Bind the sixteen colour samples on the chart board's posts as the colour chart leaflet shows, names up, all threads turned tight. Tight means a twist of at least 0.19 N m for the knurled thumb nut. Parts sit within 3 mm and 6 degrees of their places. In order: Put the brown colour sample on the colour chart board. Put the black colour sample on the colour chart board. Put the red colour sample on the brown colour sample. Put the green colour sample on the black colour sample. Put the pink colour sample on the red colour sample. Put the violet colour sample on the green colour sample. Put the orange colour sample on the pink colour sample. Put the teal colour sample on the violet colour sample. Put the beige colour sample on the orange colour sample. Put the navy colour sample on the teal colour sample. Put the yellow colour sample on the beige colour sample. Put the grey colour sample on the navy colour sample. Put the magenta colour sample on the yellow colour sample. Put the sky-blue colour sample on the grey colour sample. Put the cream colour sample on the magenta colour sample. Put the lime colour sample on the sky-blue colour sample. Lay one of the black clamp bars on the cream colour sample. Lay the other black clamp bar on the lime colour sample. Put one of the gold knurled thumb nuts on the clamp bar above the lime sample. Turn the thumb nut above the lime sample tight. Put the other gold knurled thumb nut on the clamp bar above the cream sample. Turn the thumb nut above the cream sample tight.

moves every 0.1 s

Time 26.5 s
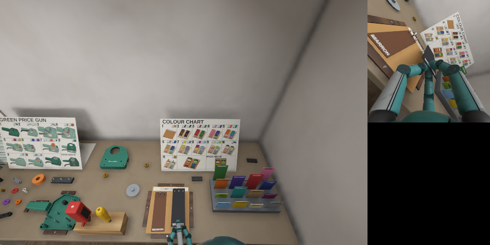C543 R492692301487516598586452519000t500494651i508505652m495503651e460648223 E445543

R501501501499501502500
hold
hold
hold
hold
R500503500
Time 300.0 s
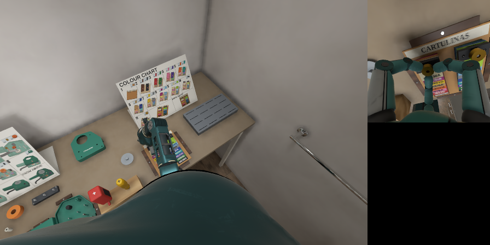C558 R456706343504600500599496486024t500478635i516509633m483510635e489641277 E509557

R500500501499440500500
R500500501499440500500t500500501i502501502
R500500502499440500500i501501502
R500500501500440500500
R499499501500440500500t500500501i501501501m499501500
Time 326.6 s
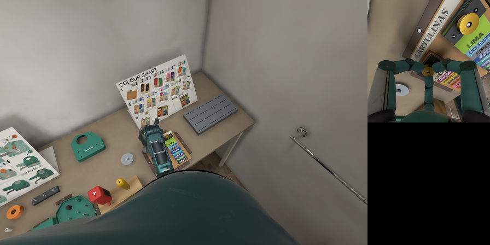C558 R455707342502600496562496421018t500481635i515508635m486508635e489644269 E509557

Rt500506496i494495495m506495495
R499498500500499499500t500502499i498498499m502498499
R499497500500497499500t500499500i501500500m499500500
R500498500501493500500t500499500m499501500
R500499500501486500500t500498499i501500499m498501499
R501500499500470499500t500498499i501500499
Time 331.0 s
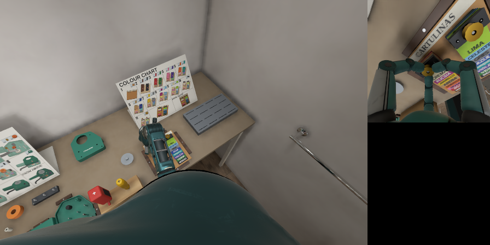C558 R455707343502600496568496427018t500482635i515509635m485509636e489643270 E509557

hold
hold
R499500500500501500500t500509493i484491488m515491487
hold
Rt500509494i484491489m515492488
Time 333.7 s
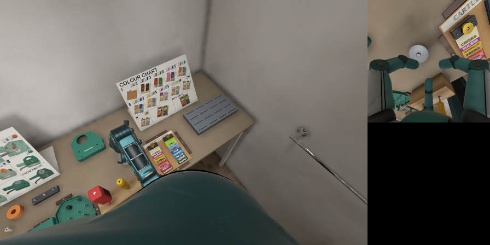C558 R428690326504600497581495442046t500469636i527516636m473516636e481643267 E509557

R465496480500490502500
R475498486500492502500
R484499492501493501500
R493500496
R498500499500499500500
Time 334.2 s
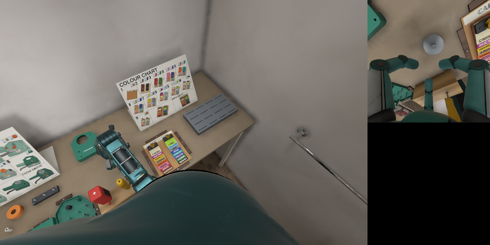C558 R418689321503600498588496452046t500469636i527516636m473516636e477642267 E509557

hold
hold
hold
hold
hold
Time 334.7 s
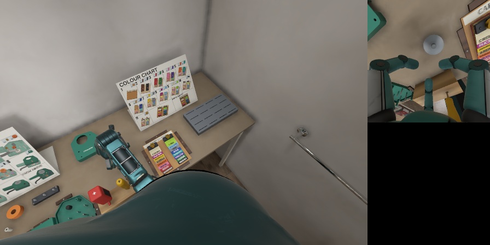C558 R418689321503600498588496452046t500469636i527516636m473516636e477642267 E509557

hold
hold
hold
hold
hold
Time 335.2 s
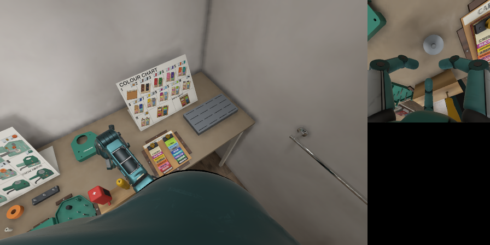C558 R418689321503600498588496452046t500469636i527516636m473516636e477642267 E509557

done
